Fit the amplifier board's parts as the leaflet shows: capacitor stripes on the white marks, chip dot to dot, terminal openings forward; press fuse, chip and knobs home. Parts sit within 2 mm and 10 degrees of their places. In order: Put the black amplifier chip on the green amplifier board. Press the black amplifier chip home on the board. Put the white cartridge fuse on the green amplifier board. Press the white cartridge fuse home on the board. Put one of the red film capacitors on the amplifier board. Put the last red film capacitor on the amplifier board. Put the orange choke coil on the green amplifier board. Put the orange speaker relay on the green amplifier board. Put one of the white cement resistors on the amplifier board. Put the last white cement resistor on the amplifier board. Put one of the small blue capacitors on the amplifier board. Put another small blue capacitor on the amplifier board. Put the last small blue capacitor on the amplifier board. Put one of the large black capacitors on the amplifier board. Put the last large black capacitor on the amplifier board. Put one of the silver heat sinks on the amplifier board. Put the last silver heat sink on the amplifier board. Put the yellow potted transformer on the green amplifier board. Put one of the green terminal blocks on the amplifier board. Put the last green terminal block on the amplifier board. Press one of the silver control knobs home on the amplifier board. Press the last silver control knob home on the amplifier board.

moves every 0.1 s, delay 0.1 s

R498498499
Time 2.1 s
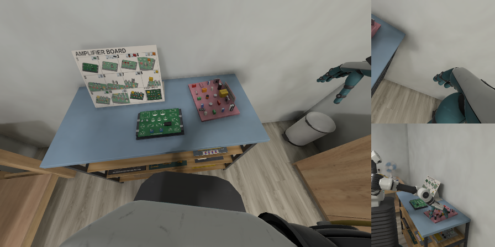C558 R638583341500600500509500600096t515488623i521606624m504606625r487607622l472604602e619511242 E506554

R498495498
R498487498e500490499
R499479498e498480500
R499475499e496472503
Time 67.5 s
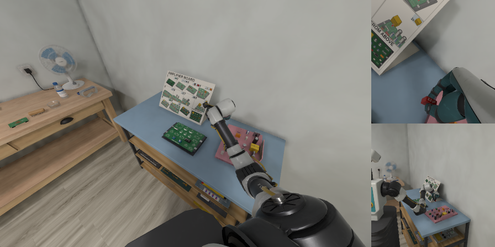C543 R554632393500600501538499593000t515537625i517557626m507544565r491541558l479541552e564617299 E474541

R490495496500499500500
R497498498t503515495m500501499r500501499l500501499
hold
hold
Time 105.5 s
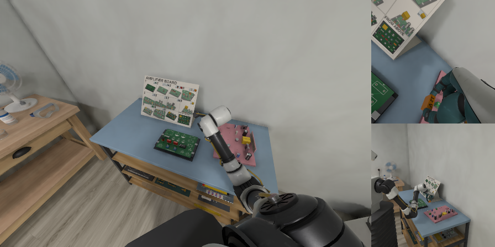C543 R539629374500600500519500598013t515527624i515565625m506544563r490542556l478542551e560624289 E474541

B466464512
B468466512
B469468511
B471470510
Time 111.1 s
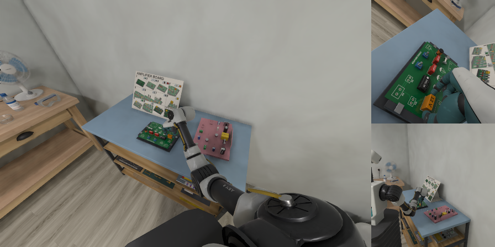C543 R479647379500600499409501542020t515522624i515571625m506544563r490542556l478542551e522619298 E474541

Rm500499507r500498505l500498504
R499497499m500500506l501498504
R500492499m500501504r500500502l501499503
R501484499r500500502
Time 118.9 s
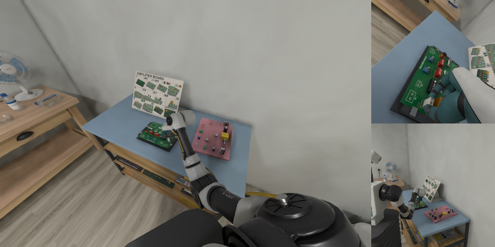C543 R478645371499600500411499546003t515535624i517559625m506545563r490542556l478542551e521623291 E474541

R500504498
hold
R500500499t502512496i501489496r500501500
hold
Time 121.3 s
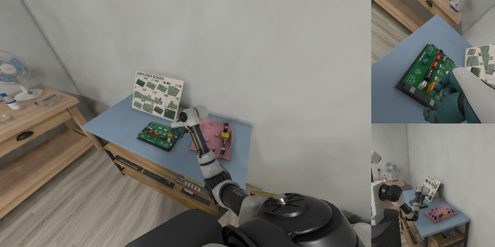C543 R494636368499600501408499540012t515528624i515566626m507543574r490540566l479539559e536624294 E474541

R554503491499493500500
R550505491500494500500
R539508492500496500500
R525510495500497500500
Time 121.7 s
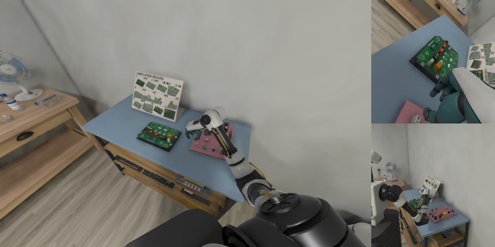C543 R515638365500600501405500532012t515528624i515566626m507543574r490540566l479539559e565620293 E474541

R512510497
R504505499
hold
hold
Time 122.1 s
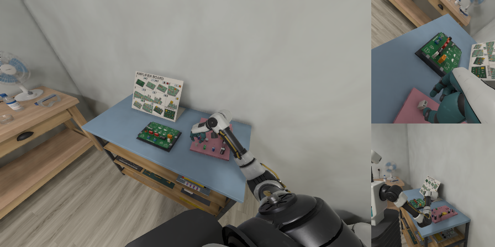C543 R520642365500600500405500530012t515528624i515566626m507543574r490540566l479539559e575617291 E474541

hold
R499502499
R499507499
R498511499
R499511499500501500500
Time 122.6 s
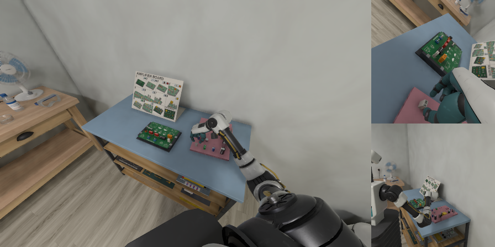C543 R520643365500600500405500530012t515528624i515566626m507543574r490540566l479539559e574618290 E474541

R499510499
R500509499
hold
hold
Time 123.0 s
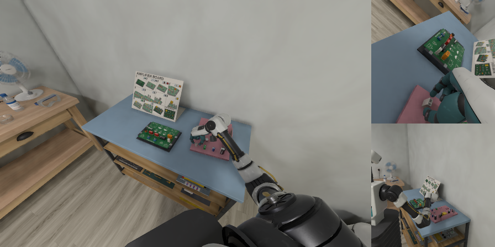C543 R520648365500600500405500531012t515528624i515566626m507543574r490540566l479539559e573619289 E474541

hold
Rt500503501i501494500
hold
Rt500504500i501493499
R499499499t500506500i500494500
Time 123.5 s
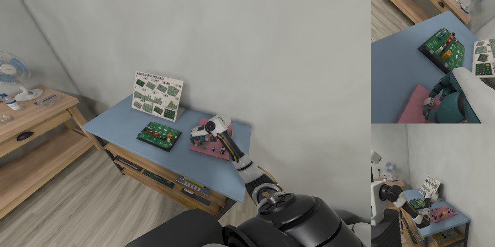C543 R520648365500600500405500531008t515530625i516562626m507543574r490540566l479539559e573620288 E474541

Ri500495500
Rt500502499i500498499
Rt500507497i501493497m500500498r500500498l500500499
Rt501513495i502488495m500500497r500500497l501500497
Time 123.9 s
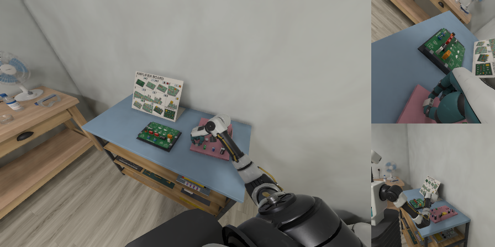C543 R520648365500600500405500531004t515532625i516559626m507543574r490540566l479539559e573620289 E474541

R499497499t501514495i502487495m500500497
R499488499i502486495m500500497r500500497l501501497
R496478499m500500497r500500497
R486470500500501500500m500500497r500500497l500500498
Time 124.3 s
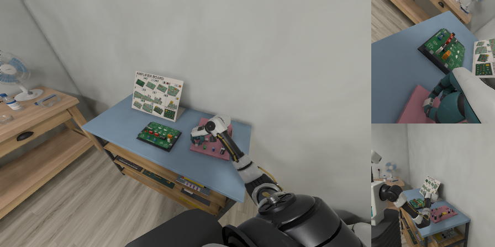C543 R520647365500600500405500531003t515533624i516558625m507544571r490540563l479540556e573619289 E474541

R472469501500502500500m500500497r500500497l500500498
R456474502500503500500
R444481503500503500500m500500497r500501497l500501498
R436489503500503500500
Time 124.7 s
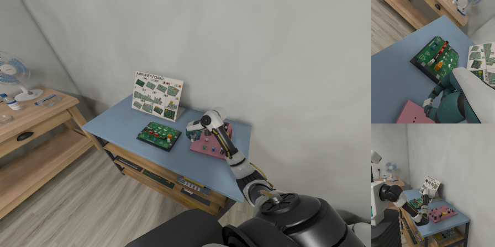C543 R510637365500600500406500533003t515533624i516558625m507544567r491540559l479540554e562621293 E474541

R434494503500504499500m500500497l500501498
R435500502500504499500r499501499
R438503502500504499500
R445509502501503500500t502513496m500501499r499501499l500501499
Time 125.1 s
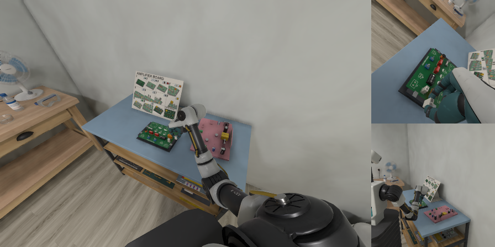C543 R486635367500600499408500538003t515533624i516558625m507544564r490541557l479541551e529623293 E474541

R454513502501503500500
R470517501
R484517500r500502499
R494512499
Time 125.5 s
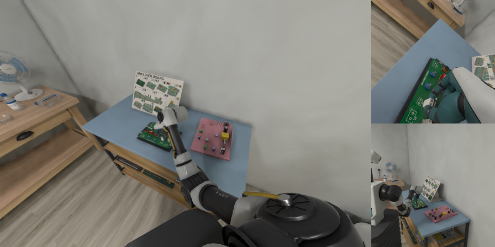C543 R468640368500600499409500541003t515533624i516558625m507545563r490542556l478542551e512620290 E474541

R498505499
hold
hold
R500499498
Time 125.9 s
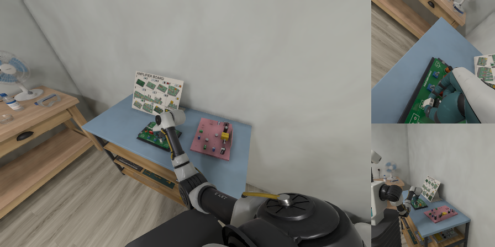C543 R466643368500600500409500541003t515533624i516558625m507545563r490543555l478542550e511620289 E474541

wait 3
R499499499502502501500
R498499499503503502500
R498501498
R499500499501501501500
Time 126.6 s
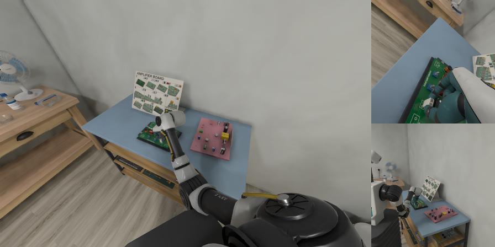C543 R466644368499600502410498543003t515533624i516558625m507545563r490543555l478542550e511621288 E474541

R500502499
R500503499
R500504499
R499504499
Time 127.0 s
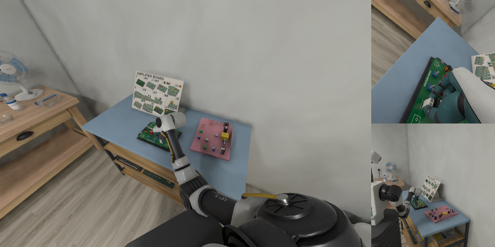C543 R466645368498600502410497544003t515533624i516558625m507545563r490543555l478542550e512622287 E474541

R499502499
hold
R500499498
hold
hold
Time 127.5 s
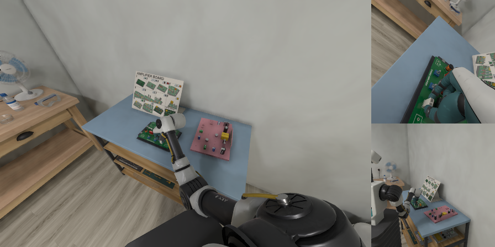C543 R466647368498600502410497544003t515533624i516558625m507545563r490543555l478542550e512622287 E474541

Rt501507499i501493498
R499498499t500499500i500499500
Rt500498500i500502500
Rt500496500i499504500
R500498499t500495500i499508500m500500502r500499502l500499501
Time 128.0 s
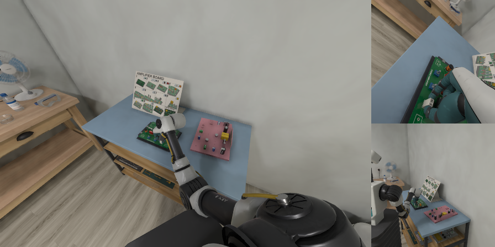C543 R466646368498600502410497544006t515531624i516559626m507545563r490543555l478542550e512622287 E474541

Rt500495500m500500504r500496504l501497503
Rt500498500i500504500m500499504r500499505l500498504
Rm499499507r500499503l501498506
Rm499500504r500500506
